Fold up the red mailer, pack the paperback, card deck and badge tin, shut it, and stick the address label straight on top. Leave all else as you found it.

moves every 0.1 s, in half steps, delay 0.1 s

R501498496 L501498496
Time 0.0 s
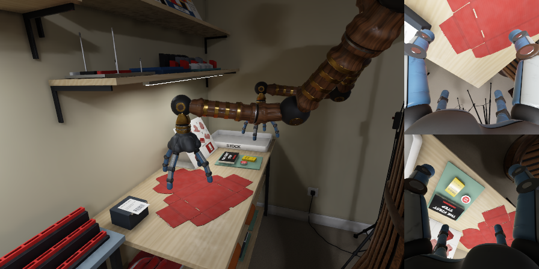C516 R592600594500600500451500413195t500390679i609500679m500609679r391500679e691535560 L483600460500600500550500587195t500610679i610500679m500390679r390500679e587537451

B498503499
B494509497
B489519495
B484528493
R501492490 B479536491
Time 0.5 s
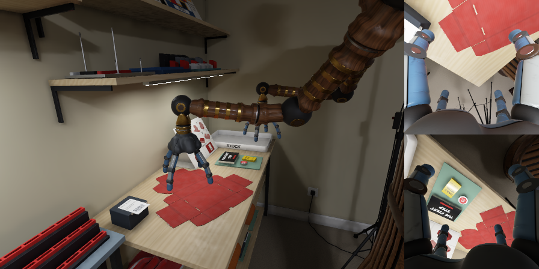C516 R594601588500600499450499414195t500390679i609500679m500609679r391500679e692535554 L484600456500600499551501586195t500610679i610500679m500390679r390500679e588537447

B475543489
B473549487
B471553486
B469555485
L500500500 B468556485
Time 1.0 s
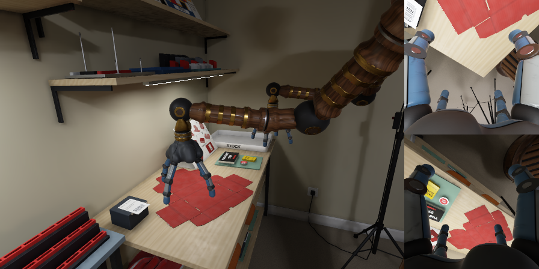C516 R602600557500600500445500416195t500390679i609500679m500609679r391500679e699535517 L486600431500600500555500583195t500610679i610500679m500390679r390500679e589537415

B468555485
B470553486
B472549487
B475544488
B479537490
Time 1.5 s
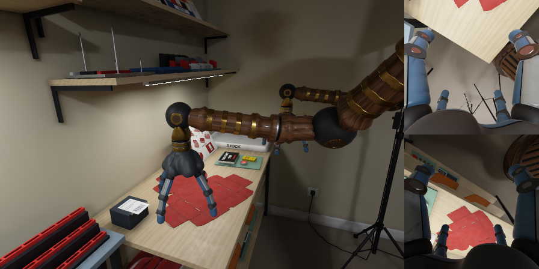C516 R610600527500600500441500420195t500390679i609500679m500609679r391500679e704535482 L486600407500600500559500580195t500610679i610500679m500390679r390500679e588537386

B484529492
B488520494
B493511497
hold
hold
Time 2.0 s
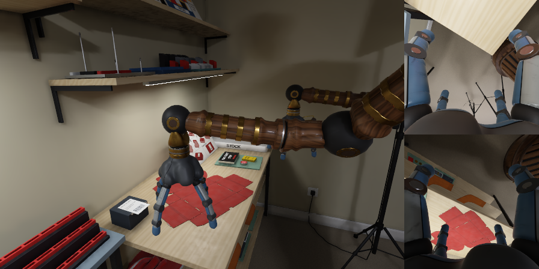C516 R612600516500600500439500421195t500390679i609500679m500609679r391500679e705535470 L486600399500600500561500579195t500610679i610500679m500390679r390500679e588537376

hold
hold
hold
R487474486507498498500t500502500i498500500m500498500r502500500 L481464486519516514500t500498500i498500500m500502500r502500500
R476456483512494495500t500508500i492500500m500492500r508500500 L463428484536532527500t500492500i492500500m500508500r508500500
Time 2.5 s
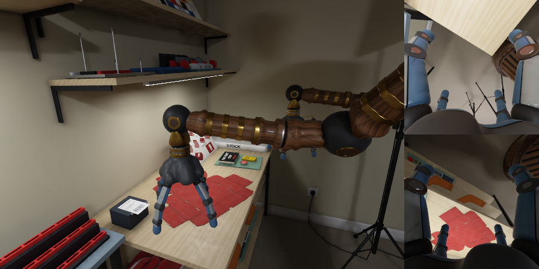C516 R611598516501600502440502420195t500391679i609500679m500609679r391500679e705535470 L484597399496600505565499576195t500609679i609500679m500391679r391500679e589538375

R472450480512492495500t500512500i488500500m500488500r512500500 L457418482541536530500t500488500i488500500m500512500r512500500
R472454482512492495500t500510500i489500500m500489500r511500500 L455420483541536530500t500490500i489500500m500511500r511500500
R471454484512494495500t500508500i489500500m500489500r511500500 L454420485541536532500t500492500i489500500m500511500r511500500
R470452481512494495500t500505500i489500500m500489500r511500500 L455422483542534535500t500495500i489500500m500511500r511500500
R470452479510492494500t500505500i489500500m500489500r511500500e475454545 L453420483541532538500t500495500i489500500m500511500r511500500
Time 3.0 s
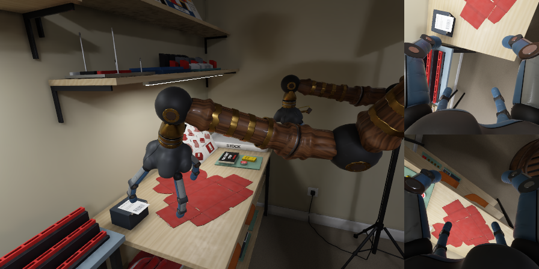C516 R603585512505599514446514417164t500406679i591500679m500591679r409500679e699530476 L472575397476585547588498548165t500594679i591500679m500409679r409500679e588544368

R472452482512492495500t500506500i489500500m500489500r511500500e478426564 L453418481538530542500t500494500i489500500m500511500r511500500
R474452482512494495500t500507500i489500500m500489500r511500500e475414568 L455420481538526544500t500493500i489500500m500511500r511500500e473508484
R472452480510494494500t500508500i489500500m500489500r511500500e468412564 L455422483539524548500t500492500i489500500m500511500r511500500e475506485
R472452482510492494500t500509500i489500500m500489500r511500500e461406560 L454420485538522550500t500491500i488500500m500512500r512500500
R472452482510492494500t500509500i489500500m500489500r511500500e458422546 L455424483534522549500t500491500i488500500m500512500r512500500
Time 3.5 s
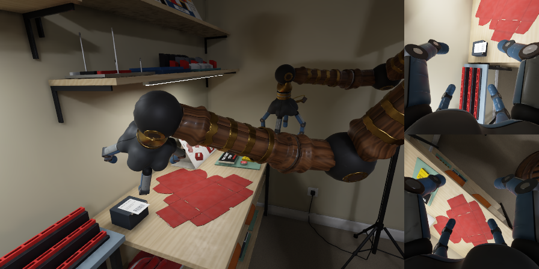C516 R595572508509596526453527416136t500418679i574500679m500574679r426500679e692507493 L459551395463550578593525527137t500582679i574500679m500426679r426500679e581547363

R472454482510494494500t500509500i488500500m500488500r512500500e452428539 L459428476524528542500t500491500i488500500m500512500r512500500e433486494
R472456480510494494500t500509500i488500500m500488500r512500500e448418538 L465432470511534536500t500491500i488500500m500512500r512500500e408474493
R476458483508494494500t500509500i488500500m500488500r512500500e448420531 L474446468496538524500t500491500i488500500m500512500r512500500
R477458485508494494500t500511500i487500500m500487500r513500500e448432523 L487466463478538511500t500489500i488500500m500512500r512500500
R481464486508496494500t500512500i487500500m500487500r513500500e454444516 L495472465474534505500t500488500i487500500m500513500r513500500e410476465
